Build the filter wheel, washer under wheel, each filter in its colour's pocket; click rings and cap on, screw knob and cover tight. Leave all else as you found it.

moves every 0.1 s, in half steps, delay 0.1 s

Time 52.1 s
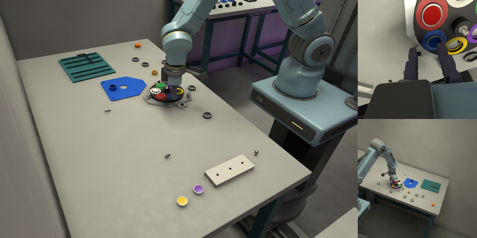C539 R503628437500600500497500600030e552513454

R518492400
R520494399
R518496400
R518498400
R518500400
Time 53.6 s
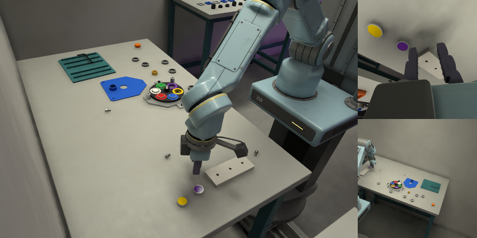C539 R518627355499600500497500600030e561531407

R505516469
R501510486
hold
hold
hold
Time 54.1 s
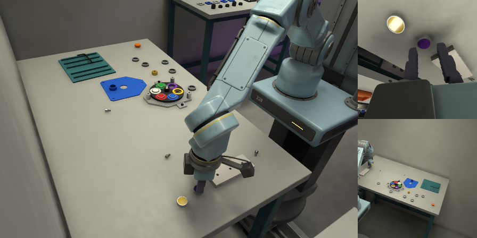C539 R519630346499600500497500600030e562537402

hold
R501508497
R500516493
R500518493499500498500
R500516500
R499510503
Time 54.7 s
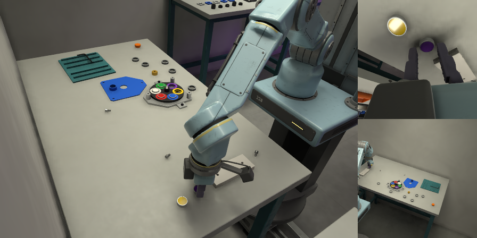C539 R520632345500600500497500600030e561539401

R499508503
hold
hold
R501500502500500500489
hold
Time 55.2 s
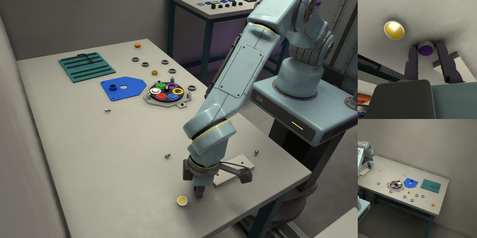C539 R519634346500600499497501600030e561539401

R500500500
hold
hold
hold
R500500500500500500490
hold
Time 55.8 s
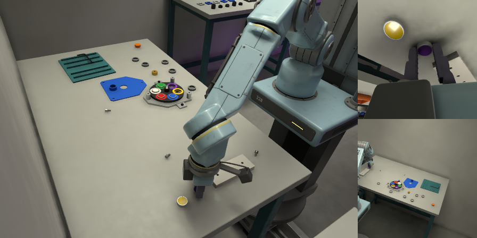C539 R519634346500600499497501600024e561539401

hold
hold
hold
hold
R500478500
R500456507
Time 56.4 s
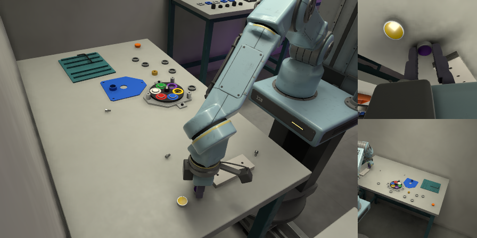C539 R519634346500600500497500600023e561539401

R494448538
R488456571
R484470597
R485484606
R482492609
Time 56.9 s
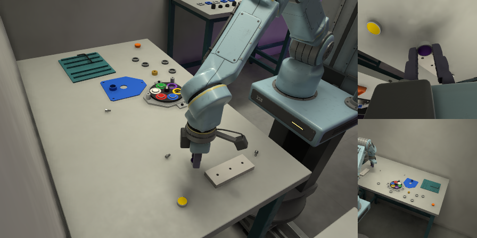C539 R517623359500600499497501600023e562527411

R482492609
R483492611
R482494609
R482494609
R482494609
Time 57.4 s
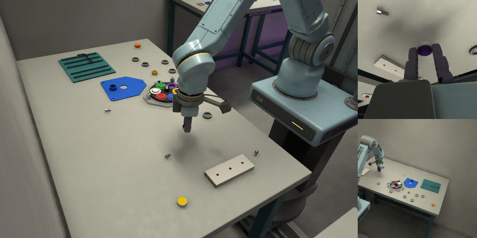C539 R512621392500600499497501600023e560516428

R483494611e490476568
R482494609
R482496609
R482496609
R484496608
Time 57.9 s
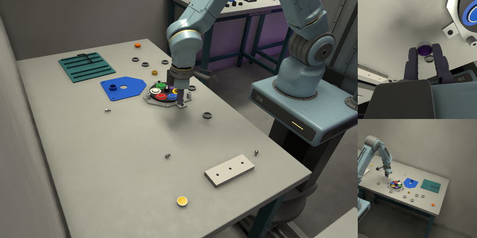C539 R507620422500600499497501600023e557510446

R482494609
R482496609
R483502607
R486520591
R489536569
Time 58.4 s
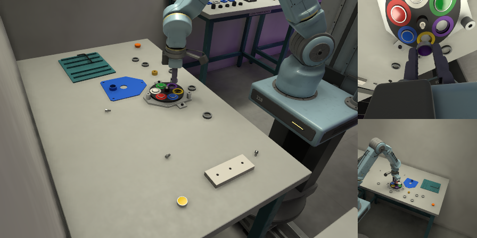C539 R502620452500600500497500600023e556508462

R493542536500500500500
R498534513
R500520500
hold
hold
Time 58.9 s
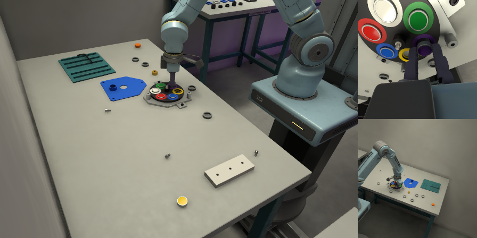C539 R501628459500600500497500600023e550512467

hold
R500508500
R500514500
R499516498
R499512498
R500506500
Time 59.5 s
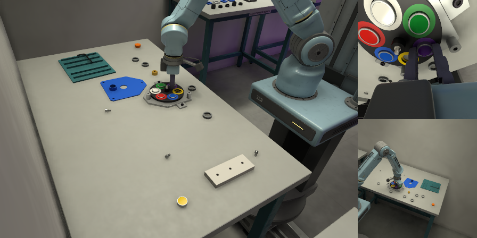C539 R501631458500600500497500600023e549514466

hold
R500502500498500501500
hold
hold
R500502500500500500510
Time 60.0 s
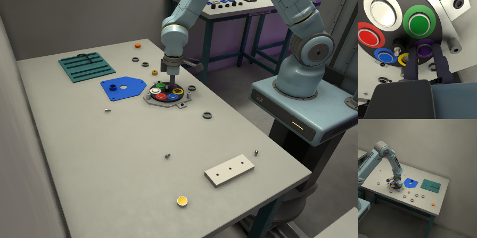C539 R501631458499600499497501600023e549514467

R500502500500500500507
hold
hold
hold
R502500499
R501498497
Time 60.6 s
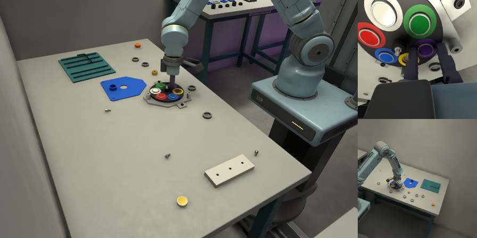C539 R501631458499600499497501600030e549514466

R500494496
R500486496
R501464497
R500446488500500500503
R504454451500500500503
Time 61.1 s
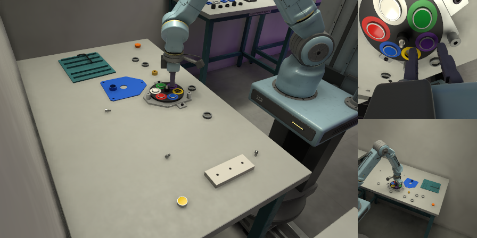C539 R501625457499600499497501600030e551512466

R507476411501500497500
R508492389
R508498389501500497500
R507500388
R508504389501500497500e495518447
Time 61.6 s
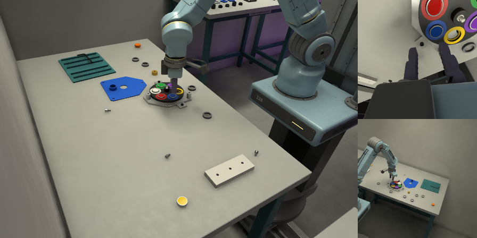C539 R503620432501600500497500600033e555510454

R509504387e494522446
R507504388498500497500e496522440
R508504389e497524439
R508504389501500497500e497528439
R510504388
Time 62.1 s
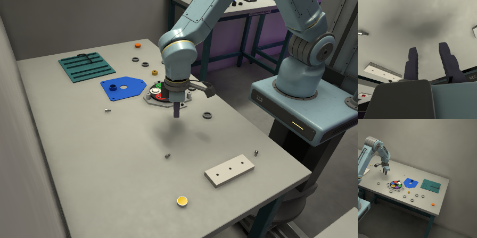C539 R505621402503600500497501600033e554516438

R508504389501500497500
R508504389
R508504389499500498500
R508504389499500498500
R508504389499500498500
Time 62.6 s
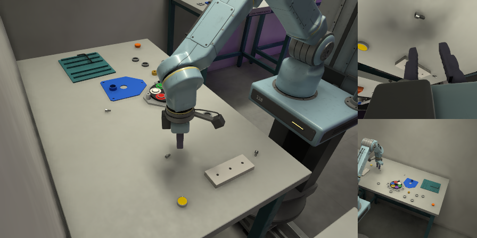C539 R508622371506600500497500600033e554526420

R508506389499500498500
R507508392499500498500
R506514398501500497500
R507520411
R504528447
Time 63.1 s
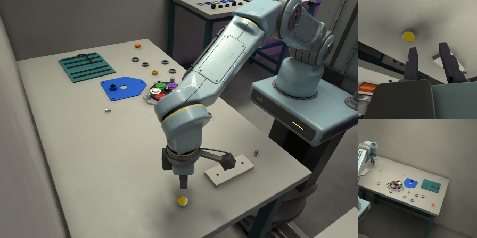C539 R510625342508600501497499600033e555544402

R501530481
R499520498
hold
hold
hold
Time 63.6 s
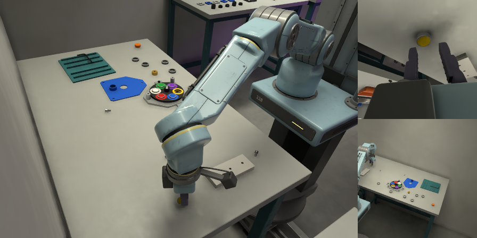C539 R510630338508600501497500600033e555553397

hold
R500508496
R499518494499500498500
R500520496
R498514501
R499510503
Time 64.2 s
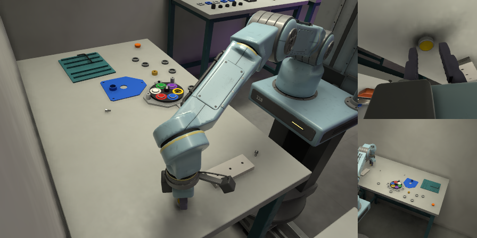C539 R510633337509600500498500600033e554556397

R499508503
R501504502
hold
hold
R500500500500500500486
hold
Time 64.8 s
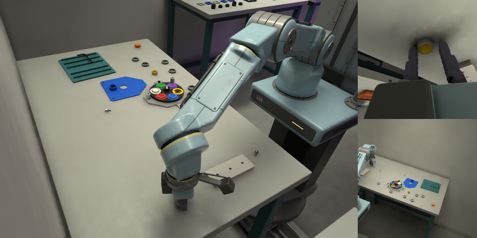C539 R510634337509600500498500600033e554556397

hold
hold
hold
hold
hold
R500500500500500500490
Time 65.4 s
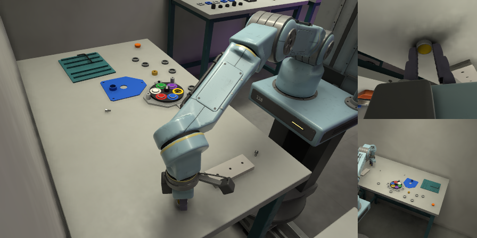C539 R510634337509600500498500600024e554556397

hold
hold
hold
hold
R499484514
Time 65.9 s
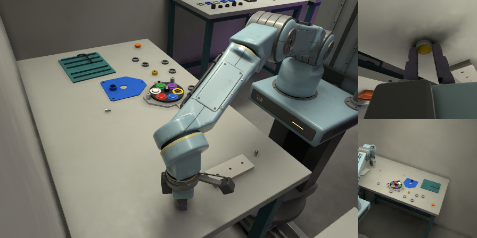C539 R510634337509600500498500600023e554556397

R499470531
R497466564
R497474592
R497478608
R498484609
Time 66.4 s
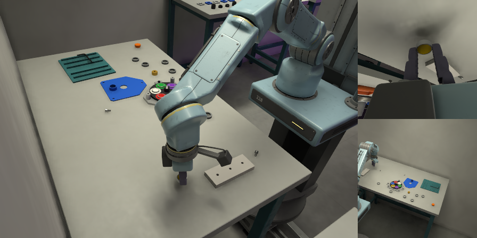C539 R510628350508600500498500600023e554542405

R498490609
R497492612
R496492610e494452570
R496492610
R497494612
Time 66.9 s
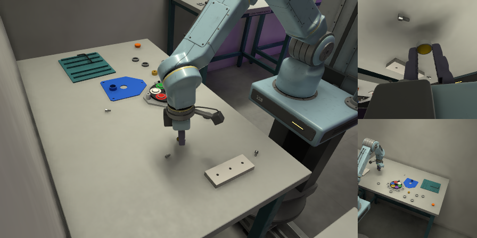C539 R509625383508600500497500600023e553525423

R496496610
R496498610
R497498612
R497498612
R496500610
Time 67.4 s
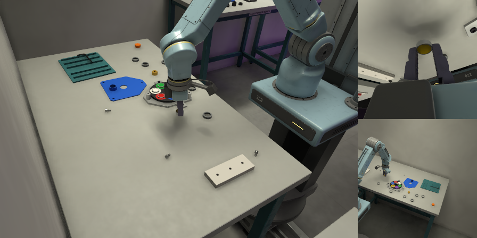C539 R508624414508600500498500600023e553516441

R498502609
R496504610500500500500
R497506603
R497510592
R498514565
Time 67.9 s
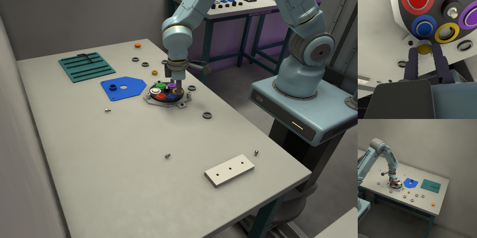C539 R507625443509600500498500600023e552512457

R500516537
R499512514
hold
hold
hold
R500506500
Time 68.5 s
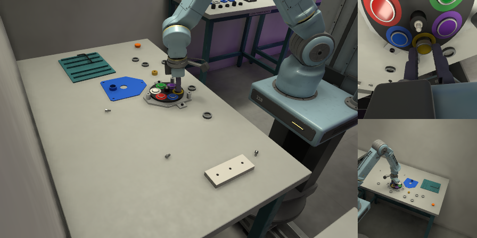C539 R507628450509600500497500600023e551512462

R501514502
R501516502
R500512500
hold
R500502500
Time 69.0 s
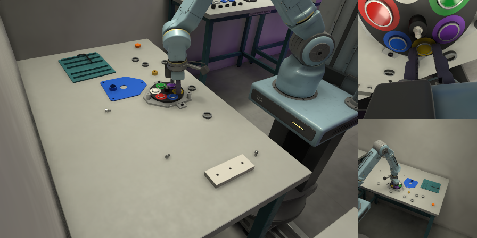C539 R507631450509600500498500600023e549514462

hold
hold
R500502500500500500510
R500502500500500500507
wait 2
R500500500
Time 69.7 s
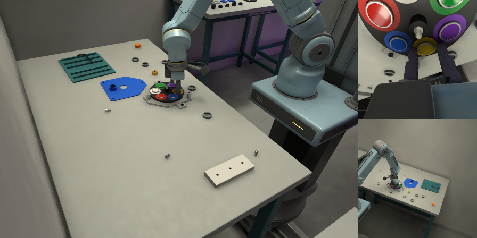C539 R507631450509600500497500600030e549514462

R500498496
R500496496
R500490496
R508482507
R525474523499500498500
R543480540500500496508
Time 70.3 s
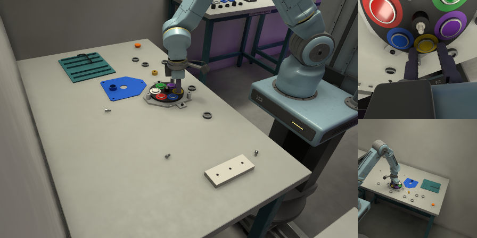C539 R508629450508600500497500600030e551513462

R559498551500500493500
R558516550500500493500
R538522534
R519518517
hold
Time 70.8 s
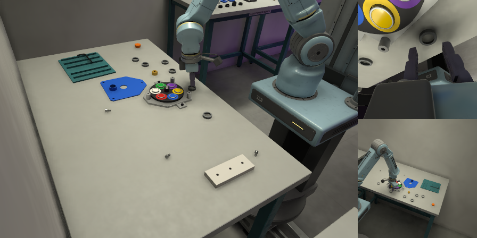C539 R520628461513599500498500600038e555509468

hold
R500500500
hold
R499504498
R499512494
R499518494
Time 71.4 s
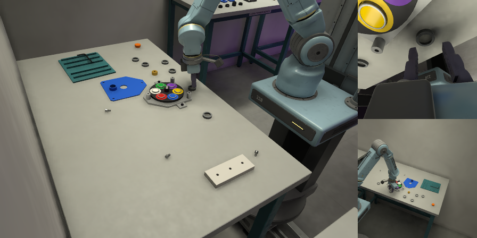C539 R521630462513599500497500600038e554509468

R501518497
R501516502
R500512504
R499508503
hold
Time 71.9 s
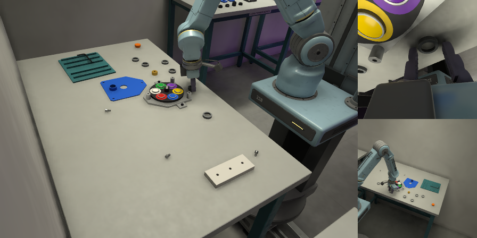C539 R521634461513599500497500600038e551512468

R500500500
R500500500500500500482
hold
hold
hold
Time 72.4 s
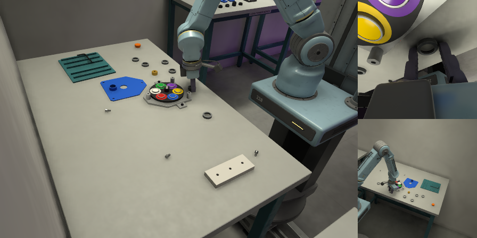C539 R521635462513599500497500600030e551512468

hold
hold
hold
hold
R496484498
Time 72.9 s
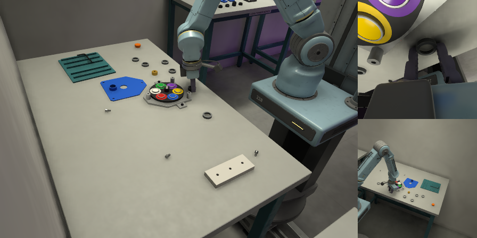C539 R521635462513599500497500600030e551512468

R492468493
R475458477
R458458462
R448472454e494506485
R452492456
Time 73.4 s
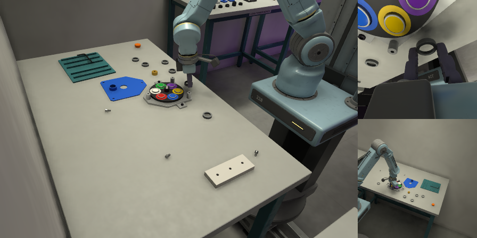C539 R516627457513599500497500600030e554509465

R465508467
R479512480
hold
R497504499
hold
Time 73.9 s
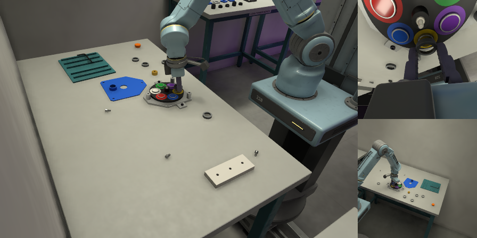C539 R508627450513599500497500600030e550513462

R500500500
R500500500
R500508500
R499518503501500502500
R501522502
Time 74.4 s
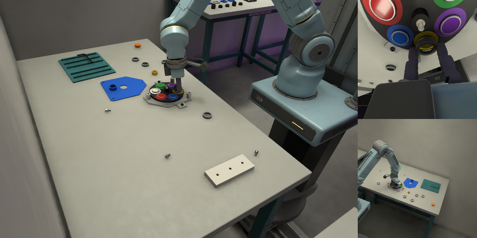C539 R508629450513599500497500600030e550514462

R502522499
R502526499
R502532499
R502532499
hold
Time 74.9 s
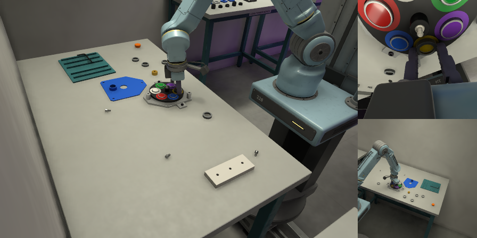C539 R508631450511599502498498600030e548515461

R502522499
R502512499
R499506498
R499500498496500498509
R499498498499500498508
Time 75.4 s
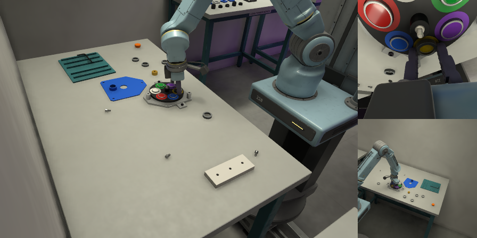C539 R508631450512599501498499600030e548515461

R500500500500500500500
hold
hold
hold
R500498500500500500510
R500498500500500500505
